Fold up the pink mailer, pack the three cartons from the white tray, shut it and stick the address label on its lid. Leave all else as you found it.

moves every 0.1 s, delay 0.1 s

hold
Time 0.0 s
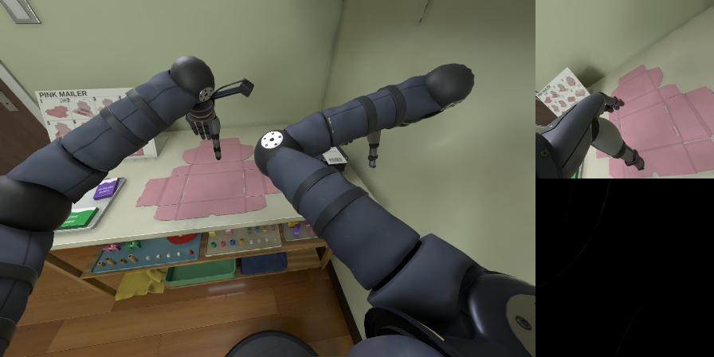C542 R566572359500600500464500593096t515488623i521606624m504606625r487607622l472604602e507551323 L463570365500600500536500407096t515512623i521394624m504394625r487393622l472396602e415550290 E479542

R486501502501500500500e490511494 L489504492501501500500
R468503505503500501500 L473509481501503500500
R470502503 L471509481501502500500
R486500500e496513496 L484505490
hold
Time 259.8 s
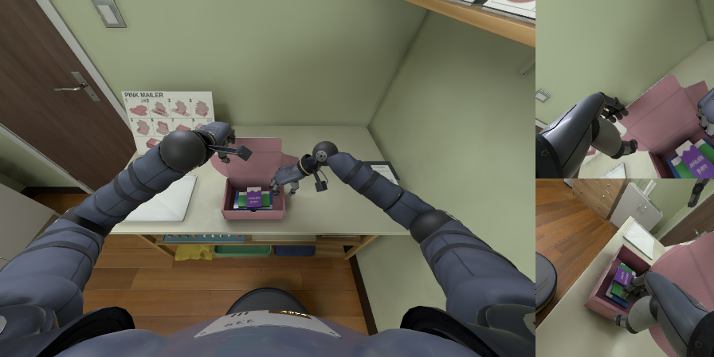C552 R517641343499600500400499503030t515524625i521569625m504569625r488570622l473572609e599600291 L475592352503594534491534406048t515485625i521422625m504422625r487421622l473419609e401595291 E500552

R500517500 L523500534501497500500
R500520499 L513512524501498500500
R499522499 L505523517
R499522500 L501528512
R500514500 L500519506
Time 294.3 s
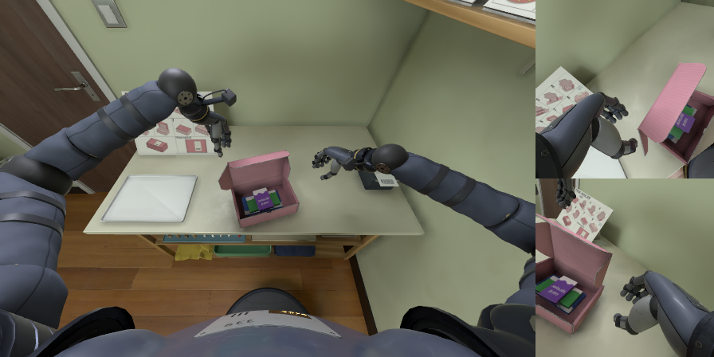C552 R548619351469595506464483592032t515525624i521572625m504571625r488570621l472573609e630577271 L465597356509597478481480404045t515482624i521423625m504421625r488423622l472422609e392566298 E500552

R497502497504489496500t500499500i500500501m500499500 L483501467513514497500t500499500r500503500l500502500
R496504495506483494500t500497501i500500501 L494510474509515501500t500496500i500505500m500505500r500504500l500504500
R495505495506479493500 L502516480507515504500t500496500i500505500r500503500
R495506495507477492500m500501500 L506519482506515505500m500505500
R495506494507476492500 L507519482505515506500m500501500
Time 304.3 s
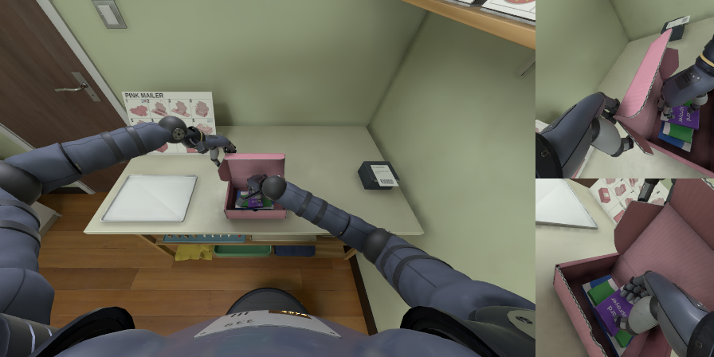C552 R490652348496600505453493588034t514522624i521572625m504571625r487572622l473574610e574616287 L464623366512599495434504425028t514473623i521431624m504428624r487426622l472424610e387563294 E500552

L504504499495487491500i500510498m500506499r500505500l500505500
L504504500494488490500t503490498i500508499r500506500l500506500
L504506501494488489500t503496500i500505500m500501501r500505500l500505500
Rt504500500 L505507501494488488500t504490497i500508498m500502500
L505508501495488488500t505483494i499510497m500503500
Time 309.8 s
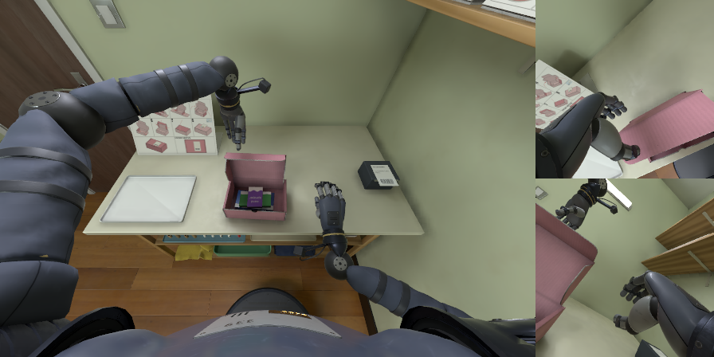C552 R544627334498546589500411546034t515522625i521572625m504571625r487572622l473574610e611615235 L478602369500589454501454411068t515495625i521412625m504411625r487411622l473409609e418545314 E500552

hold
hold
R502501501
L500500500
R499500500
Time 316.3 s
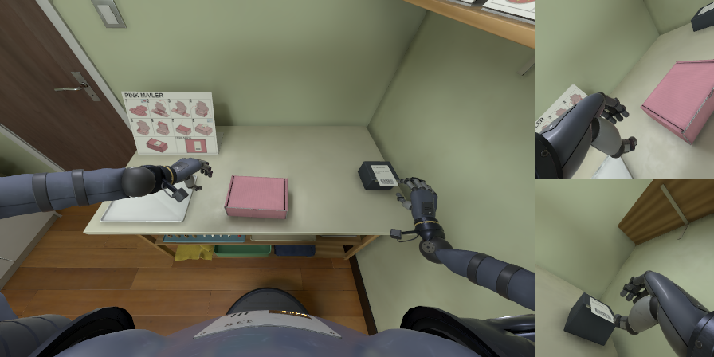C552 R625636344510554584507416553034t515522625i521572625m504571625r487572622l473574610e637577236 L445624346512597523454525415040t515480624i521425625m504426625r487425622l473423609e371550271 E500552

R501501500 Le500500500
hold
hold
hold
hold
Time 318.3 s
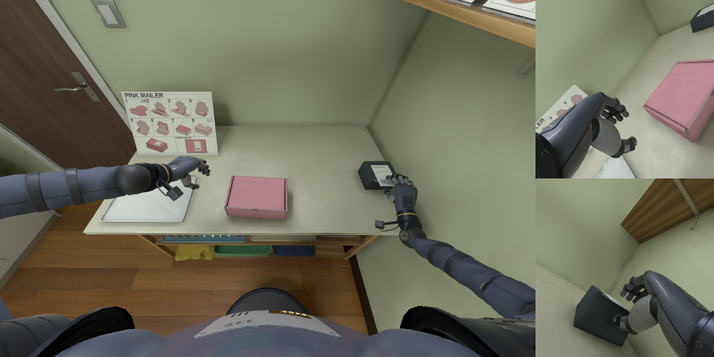C552 R625649360509547588505412547034t515522625i521572625m504571625r487572622l473574610e626598245 L444624346512597522454525415040t515480624i521425625m504426625r487425622l473423609e370550269 E500552

hold
Rt500505500i500497500m500496500r501496500l500497500
Rt500506500i500496500m500495500r501495500
Rt500506499m500495500r500495500l500497500
Rt500506500i500496501m500495500r500495500l500495500
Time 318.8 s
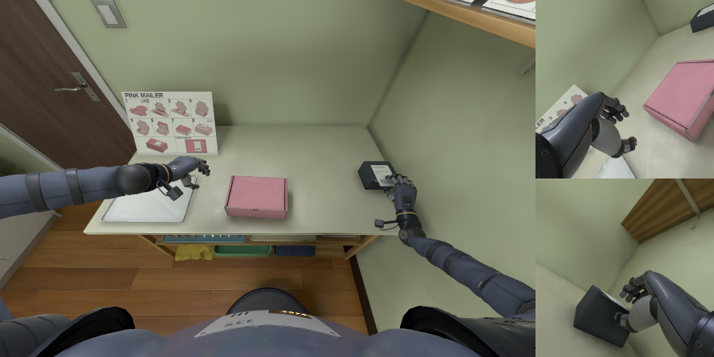C552 R625649360509548587506412547026t515527625i521569625m504567625r488568622l473572610e626599245 L444624346512597522454525415040t515480624i521425625m504426625r487425622l473423609e370550269 E500552

Ri500496500m500495500r500495500
Rt500503500i500495500m500495500r500495500l500495499
Rt500505500i500494500m500495500r500495500l500494499
Rt500505500m500495500r500495500l500495500
Rt500505500i500494500m500495500r500495500l500496500
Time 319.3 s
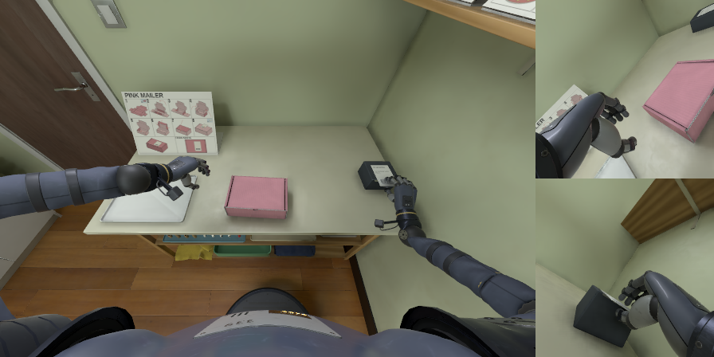C552 R625649360509548587506412547012t515534625i521561626m504560625r488560622l472563609e626599245 L444624346512597522454525415040t515480624i521425625m504426625r487425622l473423609e370550269 E500552

Rt500505500i500494500m500495500r500495500l500495500
Rt500505500i500494500m500495500r500495500l500495500
Rt500505500i500494500m500499500r500495500l500495500
Rt500504499i499497499m500498499r500495500l500493500
Rt501509496i499495497m500496497r500498499 L500500500
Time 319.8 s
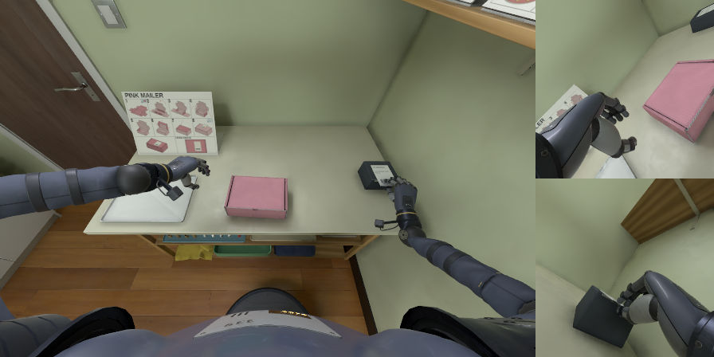C552 R625648360509547588505412547002t515538625i522555627m504556626r487553622l472556609e626599246 L444624346512597522454525415040t515480624i521425625m504426625r487425622l473423609e370550269 E500552

Rt502514494i499493496m500495497r500496498
Rt502514495
Rr501497499
Rr501496499
Ri500493498r501496498
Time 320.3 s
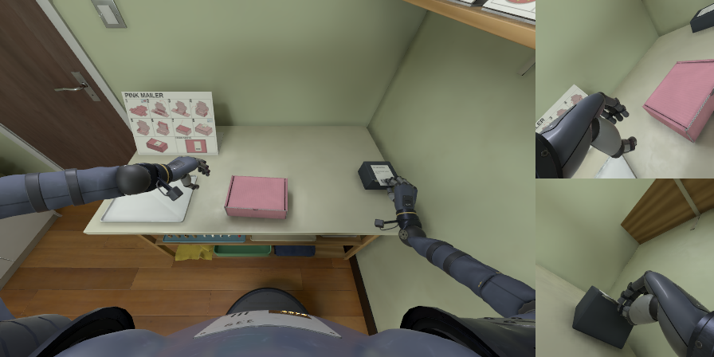C552 R626648360510547588505412547000t515541624i521554625m504555625r487553622l472551609e626599246 L444624346512597522454525415040t515480624i521425625m504426625r487425622l473423609e370550269 E500552

Rt501511496
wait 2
R500501500500500501500
R500495499503500500500
R500488499506500500500
R500481498507500500500
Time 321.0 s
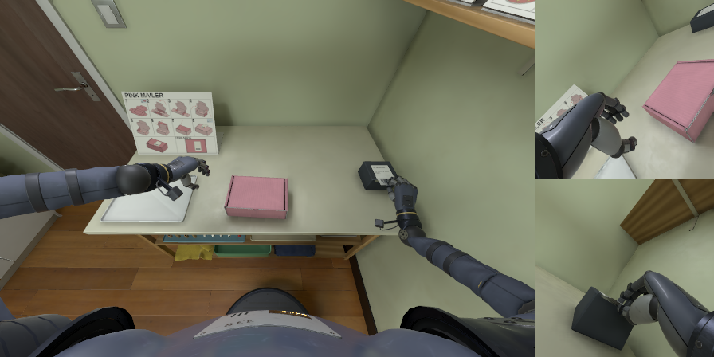C552 R626647360510545589505411545000t515541624i522553625m504554625r487552622l472551609e626599245 L444624346512597522454525415040t515480624i521425625m504426625r487425622l473423609e370550269 E500552

R500478496506500499500
R500474495505500499500i499493497m501496499r500500501l500499500
R500472495503500500500
R500471496502500500500
R500473496502500500500r500499499
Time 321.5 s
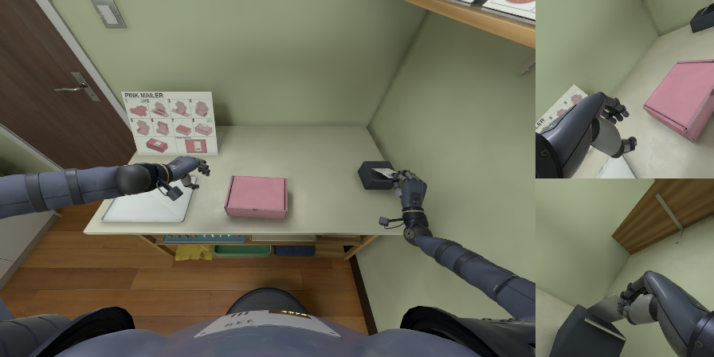C552 R626634359510536593504407536000t515542624i521553625m504554625r488550621l472551609e630593243 L444624346512597522454525415040t515480624i521425625m504426625r487425622l473423609e370550269 E500552

R500483497
hold
R500499500
hold
hold
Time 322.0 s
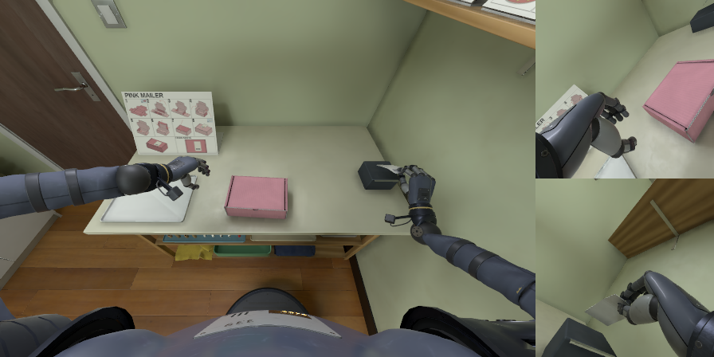C552 R625627357510535593505406535000t515542624i521553625m504554625r488549620l472550609e632588241 L444624346512597522454525415040t515480624i521425625m504426625r487425622l473423609e370550269 E500552

Le498507497
Re500501501 Le497513494
Le497514492
Le498512494
Le498514493
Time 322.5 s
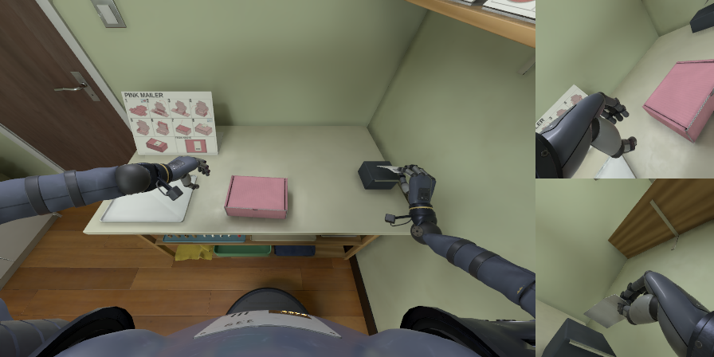C552 R625627357510535593504406535000t515542624i521553625m504554625r488549620l472550609e633588241 L444624346512597522454525415040t515480624i521425625m504426625r487425622l473423609e369554267 E500552

Le498514493
Le498513493
Le499513494
Le500513495
Le500512495
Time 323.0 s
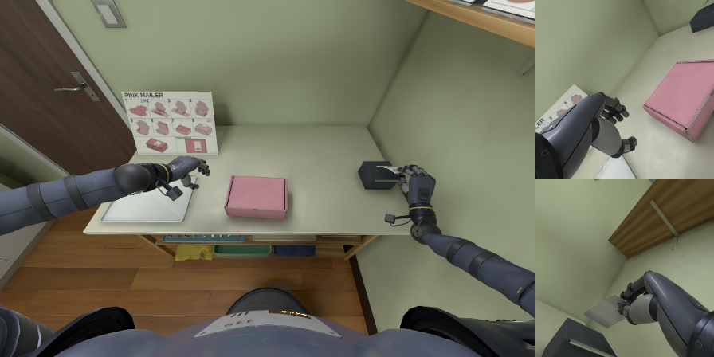C552 R625627357510535593504406535000t515542624i521553625m504554625r488549620l472550609e632588241 L444624346512597522454525415040t515480624i521425625m504426625r487425622l473423609e368561264 E500552

Le500512495
Le500511495
hold
hold
hold
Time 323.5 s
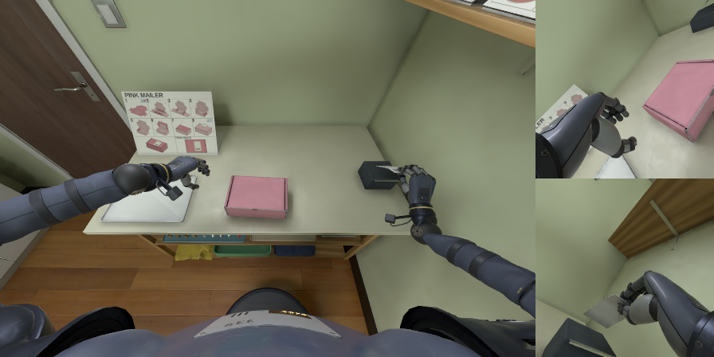C552 R625627357510535593504406535000t515542624i521553625m504554625r488549620l472550609e632588241 L444624346512597522454525415040t515480624i521425625m504426625r487425622l473423609e368567262 E500552

R478500498 L508502507499508501500t500496500i500505500m500505500r500506500l500505500
R456500496500501500500 L516504513498515503500
R448500496500502500500 L519504516497518504500t500496500i500505500m500505500r500506500l500505500
R448500497500502500500e489519500 L519504516497518503500t500496500i500505500m500505500r500506500l500505500
R448500496 L519504516497518503500i500505500m500505500r500506500l500505500
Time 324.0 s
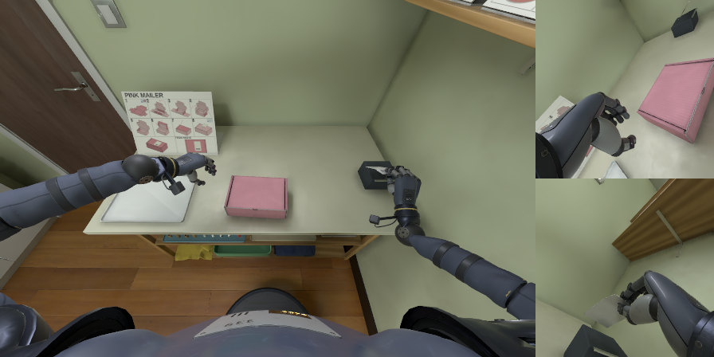C552 R610627356511535593505406535000t515542624i521553625m504554625r488549620l472550609e630593239 L449625350512598517438521424031t515477624i521430625m504431625r487431622l473428609e372567270 E500552

R448499495501501500500 L519504515497518504500t500496500i500505500m500505500r500506500l500505500
R448500495 L519504515497518504500t500496500i500505500m500505500r500506500l500505500
R448500496500501500500 L519504515497518503500t499496500i500505500m500505500r500506500l500505500
R448499496500502500500 L519504515497518503500t499496500i500505500m500505500r500506500l500505500
R448499495 L518504514497516503500t500496500i500505500m500505500r500506500l500505500
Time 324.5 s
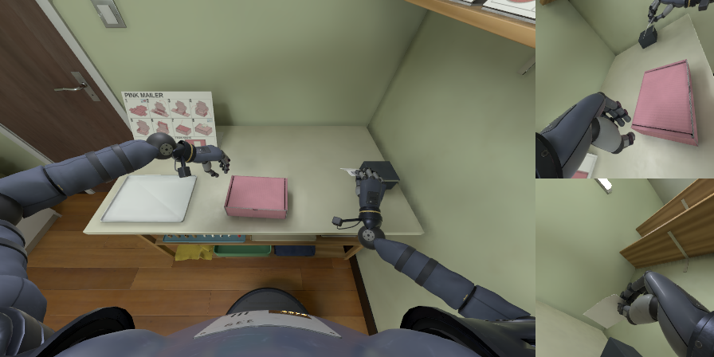C552 R582627354514535593506406534000t515542624i521553625m504554625r488549620l472550609e620607240 L460628359510599507415512448017t515471624i521438626m504439625r487441622l473436609e382569286 E500552

R448499495500501500500e471525507 L511502508499510502500t500496500i500506500m500505500r500506500l500505500
R448500496500501500500 Lt500495500i500506500m500505500l500505500
R447499495500501500500 Lt500495500i500506500m500505500l500505500
R447499495500501500500 L499500499500500500500t500495500m500505500l500504500
R448500496500501500500 Lt500495500m500503500
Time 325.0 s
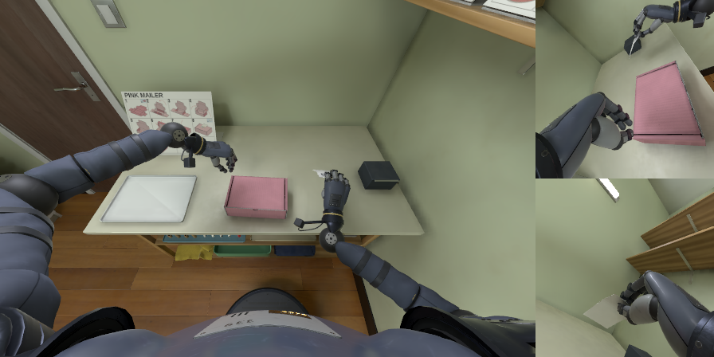C552 R553626351517535592507406534000t515542624i521553625m504554625r488549620l472550609e602622243 L464629362508600504408509462002t515464624i521447626m504447625r487448622l472444609e388571293 E500552

R449501496500501500500 Lt500495500
R449500496500501500500t500509497m500495498 Lt500499499i500502499
R448499495 L500500500t501490496i499507497m500503498
R448499495500501500500 Lt503478490i498513494m500506496
R448500496 Lt503474489i498514494m500507497
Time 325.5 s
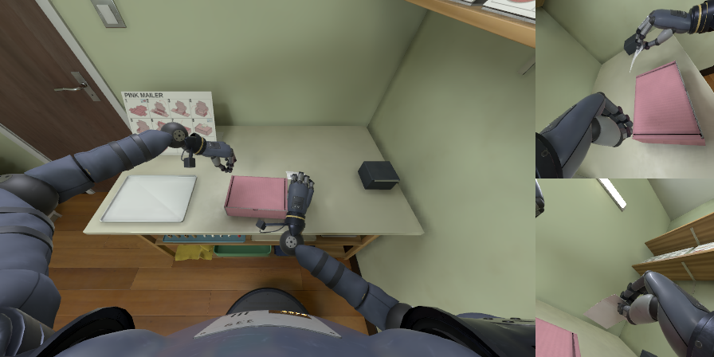C552 R525626349519535592508406534000t515542624i521553625m504553625r488549620l472550609e578631246 L465629362508600503408509462000t515459624i521450625m504450625r487449622l472447609e389571293 E500552

R448500496500501500500 Lt503484494i500510496m501503499
R449500495 Lt502495498i503506498m501501500
R452501496500501501500e460498512 Lt502501500i503503499m500499500
R459504496e470495520
R475510497500501500500e486495520
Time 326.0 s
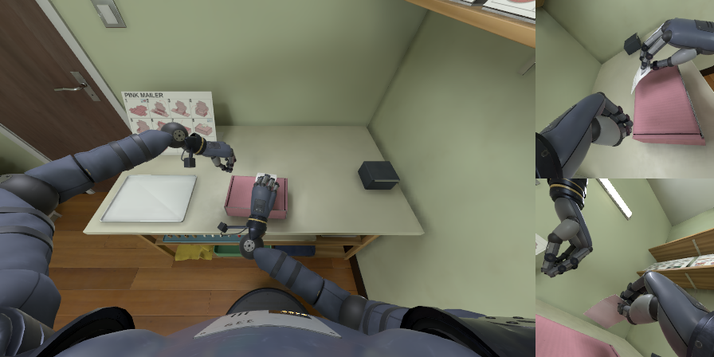C552 R497626346522534591509406533000t515542624i521553625m504553625r488549620l472550609e554633251 L465629362508600503408509462000t515458623i522449626m504451625r487449622l472447609e389571293 E500552

R491515498499500500500e498496516 Lm500501500
R499517497497500500500e504497512
R500517496496500501500e505498508
R500515495494500502500e503500502
R500513495491500502500e503501499
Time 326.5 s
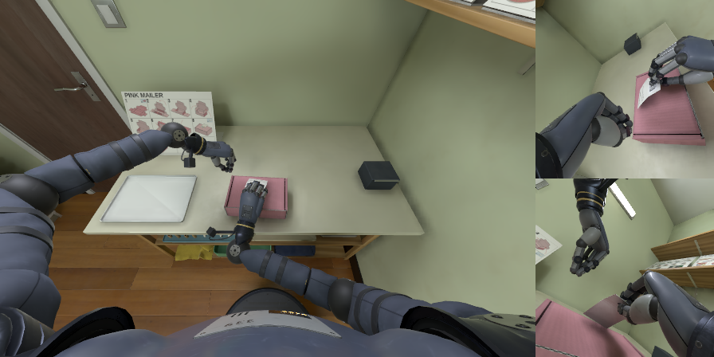C552 R490634344522537590510407536000t515542624i521553625m504553625r488549620l472550609e551631259 L464629362508600503408509462000t515459623i521449626m504451625r487449622l472447609e388571293 E500552

R499512494487499503500e505500499
R500509494485499504500e503501497
R500505496490500503500
R500502498496500501500
hold
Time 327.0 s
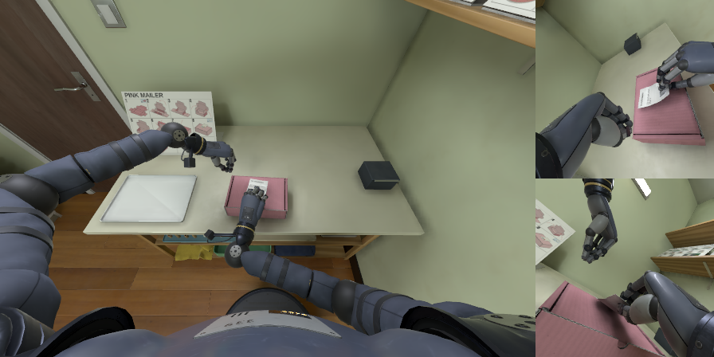C552 R489640341519556581514417554000t515542624i521553625m504553625r488549620l472550609e552631258 L464629362508600503408509462000t515459623i521449626m504451625r487449622l472447609e389571293 E500552

hold
hold
hold
R501500500
R502500500
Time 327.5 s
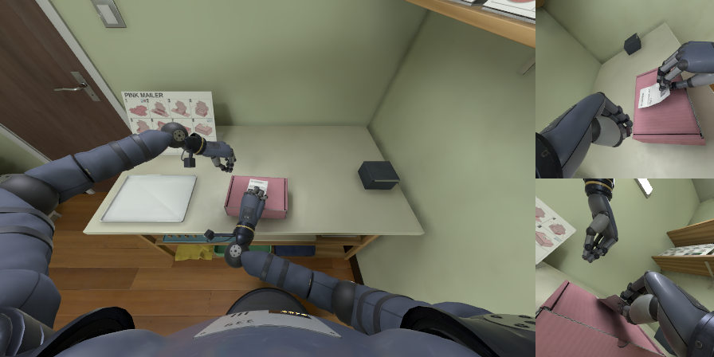C552 R489640341519556580514417555000t515542624i521553625m504553625r488549620l472550609e552631258 L465629362508600503408509462000t515459623i521449626m504451625r487449622l472447609e389571293 E500552

hold
hold
hold
L516506499
L532513498i500503499
L539516497
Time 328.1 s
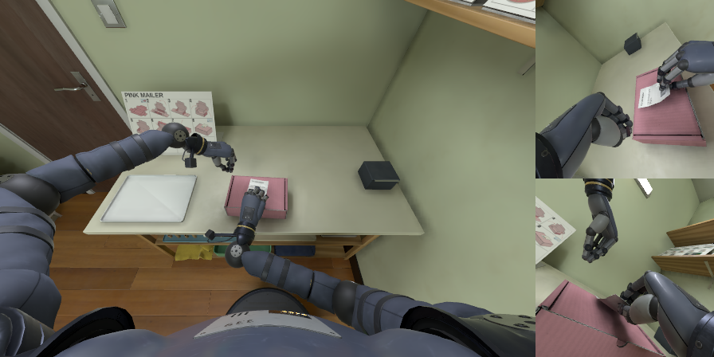C552 R490640341519556580514417555000t515542624i521553625m504553625r488549620l472550609e553631258 L467630362508600503408509462000t515459623i521449626m504451625r487449622l472447609e390571294 E500552

L538515498
L537514498
L533514497e520504513
L521514498t501498499
L507514500t501497500i499503499
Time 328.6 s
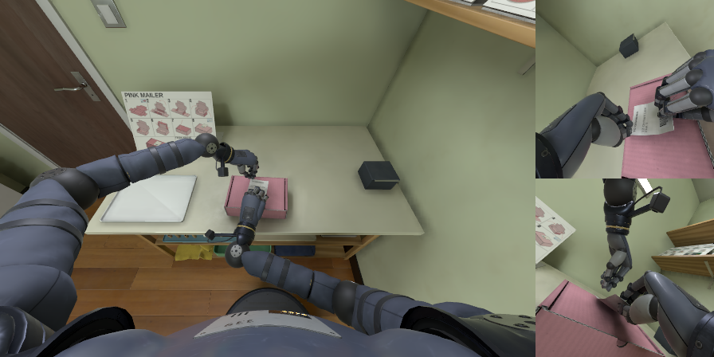C552 R490640341519556580514417555000t515542624i521553625m504553625r488549620l472550609e553631258 L487639361508600503408508462000t515459623i522449625m504451625r487449622l472447609e401576302 E500552

L500514500
L499514499
L500514500t501497499
Rt500507498i499495499m500496498 L500513500t501498499
Rt500503499i500499499m500499499 L500510499t501492497i499506498m501502499
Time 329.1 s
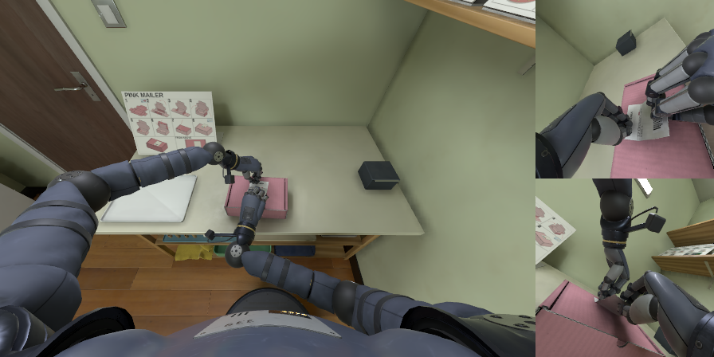C552 R490640341519556580514417555000t515542624i521553625m504553625r488549620l472550609e553631258 L489646361508600503408509462000t515458624i521448626m504451625r487449622l472447609e404580303 E500552

Rt500500499i500502500m500501500r500501500l500501500 Lt502479490i499513494m501505497
Rt500499500i500503500m500502500r500503500l500503500 Lt505468482i498520490m501509495
Rt500497500i500504501m500503500r500504500l500504500 Lt505468482i497521490
Rt500496500i500505500m500504500r500505500l500505500 L499508499i497519491
Rt500490500i500508500m500509500r500509500l500512500
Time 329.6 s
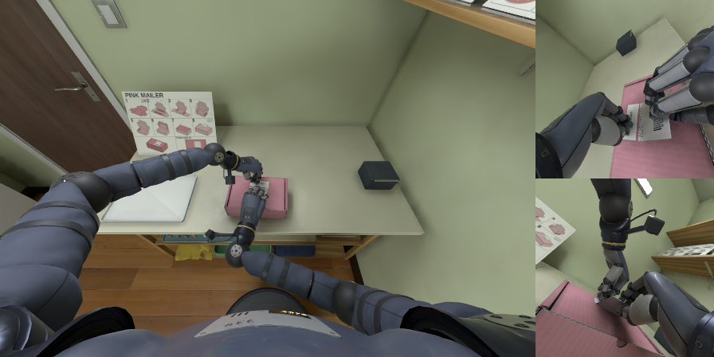C552 R490640341519556580514417554001t515539624i521555625m504556626r488551620l472553609e553631258 L489646361508600504408509462000t514454622i522451625m504452624r487449622l472447609e404580303 E500552

Rt500489500i500507500r500510501 Lt506471483i497518490
Rt500491500r500509501
Rt500494499i500502500l500504500
Li497518491
Rt500499500 Lt506472483
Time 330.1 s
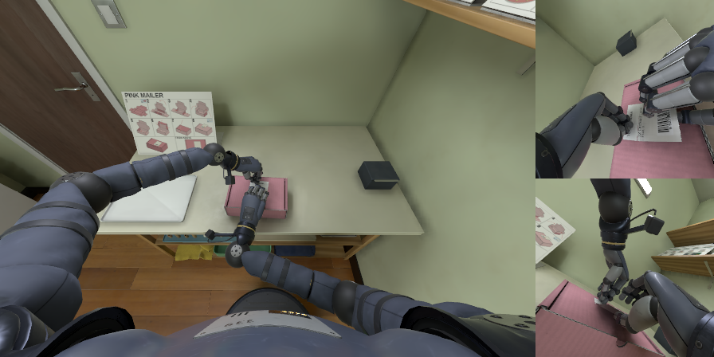C552 R490640342519556580514417554023t515526624i521564625m504564626r488564621l472565609e553631258 L489646361509600504408510462000t514453622i522451625m504452624r487449622l472447609e404580303 E500552

Rt500501500 Lt504479488i498513494m500505498
Rt500502500 Lt503487493i499509496m500503499
R499500500t500503500 Lt502495497i501505498m499500500
R499500495499500500500t499503500 Lt501503500i503500501m500497502
R499500490t500503500 Lt500504500i501499501
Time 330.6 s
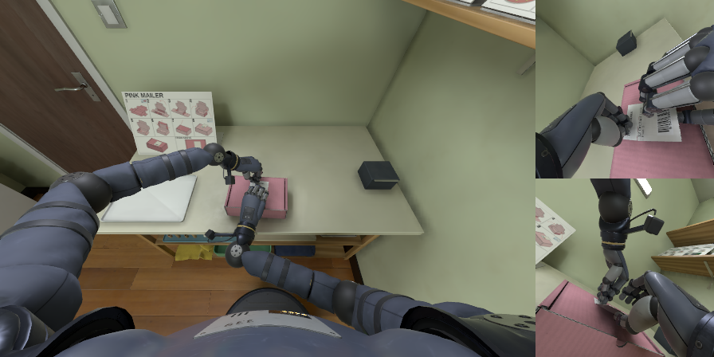C552 R490640341519556581514417554023t515526624i521564625m504565626r488565621l472567609e553631258 L489646362509600504408510462000t513454622i522450625m503452624r487449622l472447609e404580303 E500552

R499499486498500500500t499503500 Lt500503500
R498498484t499503500 Lm499496502
R498498485498500501500 Lt500495498i500502499m499498501
R499499487498500501500 Lt503481492i498509496m500503499
R499501489496500501500t500499500 Lt505469484i497516492m501507497
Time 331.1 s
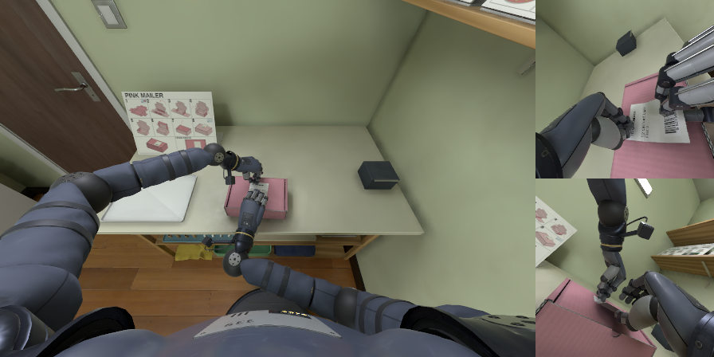C552 R489640335519558579514419556019t515530625i521564625m504565626r488565621l472567609e553632255 L489646361509600504408510462000t514458621i523451625m503452624r487449622l472447609e404580303 E500552

R499501489495500501500t500499500 Lt506470484i497515492m501506497
R499501488495500501500 Li498515492
R499501488495500501500 Lt507473485i499517491m502507496
R499501489495500501500
R499501489495500501500
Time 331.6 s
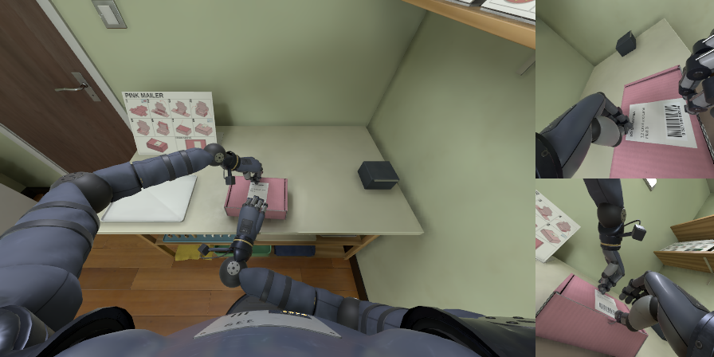C552 R489640328518565574516424563020t515529625i521564625m504565626r488565621l472567609e553633249 L490646361509600504408510462000t512452620i520452625m502451624r487449622l472447609e404580303 E500552

R499501489495500501500 Lm503508496
R499501489495500501500e500501495
R499500494 Lt506477487i499515492m502508496
Lt504485492i500511495m500506498
Lt503493496i501506498m500503499
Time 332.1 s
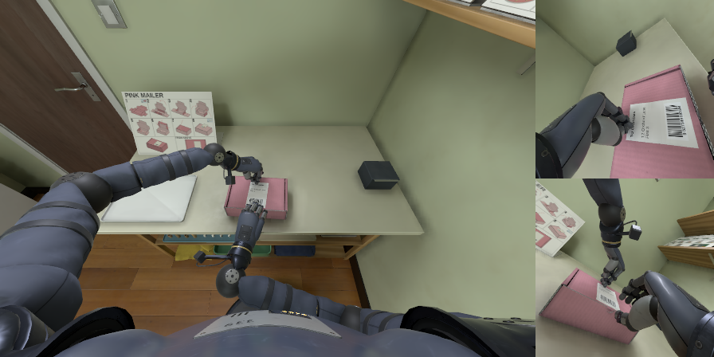C552 R488640321516571569517429569020t515529625i521564625m504565626r488565621l472567609e553634246 L490646361509600504408510462000t512451621i521452625m503450624r487449622l472447609e404580303 E500552

Lt501502500i500500501m501500501
Lt500507502i498495502m500499502
Lt500506501i500496501
R500501501 Lt500505501m500499501
R499501502 Lt500505501
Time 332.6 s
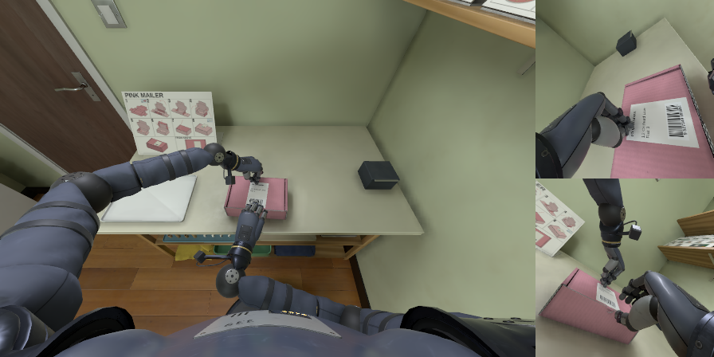C552 R488640321516571569517429569020t515529625i521564625m504565626r488565621l472567609e553634246 L490646361509600504408510462000t513454620i523452625m503451624r487449622l472447609e404580303 E500552

hold
Li501496501
Lt499504501m499498502
hold
R500508500502499500500 Lm499497502
R500522500507496499500 Lt499504501i502495502
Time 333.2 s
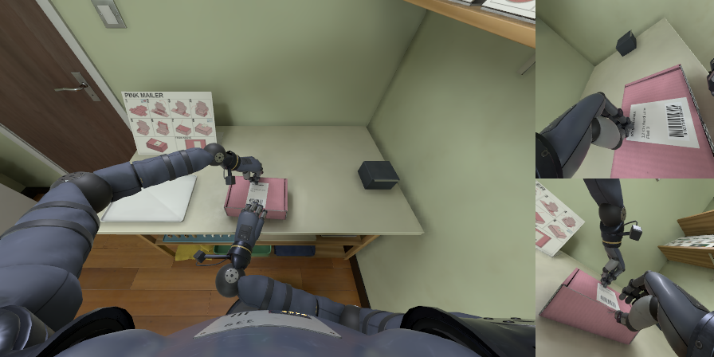C552 R488640322516571569517429569020t515529625i521564625m504565626r488565621l472567609e553634246 L490646361509600504408510462000t512455620i523453625m503451624r487449622l472447609e404580303 E500552

R500531500510493498500 Lt499505501
R501533500511492498500
R501527502508494498500
R501517506504497499500
R500510509
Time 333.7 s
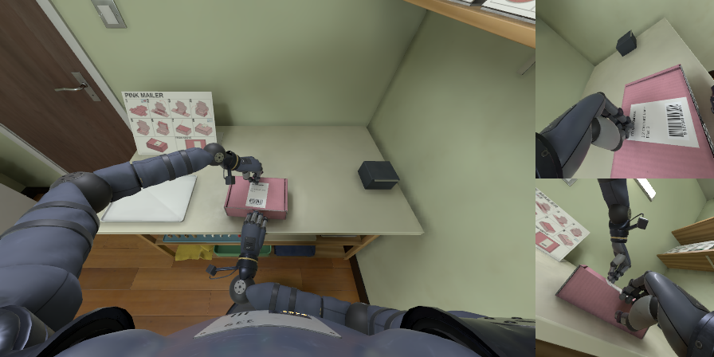C552 R489654322511558581508419558020t515529625i521564625m504565626r488565621l472567609e559634248 L489646361509600504408510462000t512458620i523452625m503450624r487449622l472447609e404580303 E500552

R500508510 Lt499501500
R500507508 L498508496i500497501
L497507491t500488495i499504498m500501500
L497507486t502476488i498512494m500506498
L497506485499501501500t503472484i498516491m501508496
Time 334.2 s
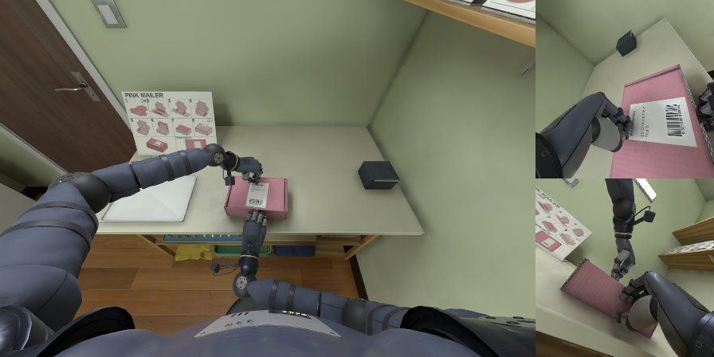C552 R488658325510557581508418557020t515529625i521564625m504564625r488565621l472567609e558633249 L489646360509600505408510462000t512457620i523451625m502449625r487449622l472447609e403580302 E500552

Ri500501501 L498507485t502484492i497506497m502508497
Ri500502501 Lt500503503i500499501m503508497
Ri500503501 Lt500513508i502495503m503506498
Ri500504501m500503501 L501508491t499519509i501492503m503505498
Ri500505501 Lt499517507m503505498
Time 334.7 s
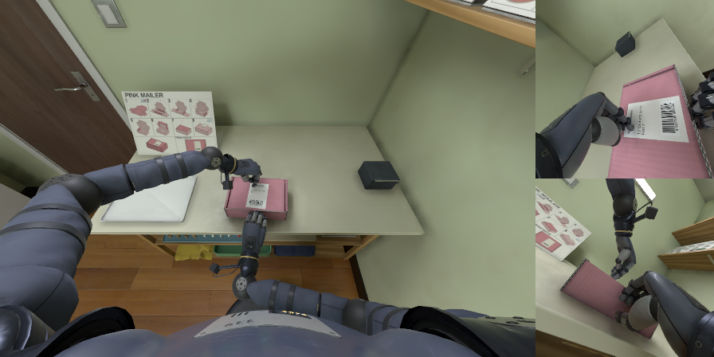C552 R488658325510557582508418556018t515529625i521562625m504562625r488565621l472567609e558634249 L488646358508599506408510462000t511442614i522457623m500444627r487449622l472447609e401580301 E500552

Rm500504501 L502508491496501501500t499514505i501494502m502504498l500499500
Ri501506501 L504507492495500503500t500511503i501492502m502501498r500495500l500495500
Rm501504502 L505507493495500504500t501511502i501489501m502497498r500492499l500494500
Ri501506502 L505506494496500504500t502509502i500488501m502495499r500492499l500493500
Ri501506502m501504502 L504506492i500493500m502496499r500494500l500493500
